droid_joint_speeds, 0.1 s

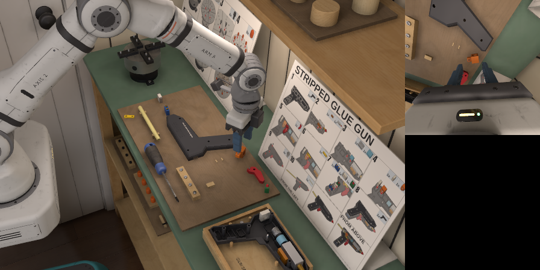R joints 2 41 89 0 50 46, 657 -23 70, -1 0 -100, 74 67 0, 46. Torso joints 520. Base. Camera 290 -936 1035, 20 69 -69, 96 -27 0

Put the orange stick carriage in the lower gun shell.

[0.00, 0.03, -0.02, 0.06, 0.01, 0.03, 0.58, 0.000, 0.000, 0.000, 0.00]
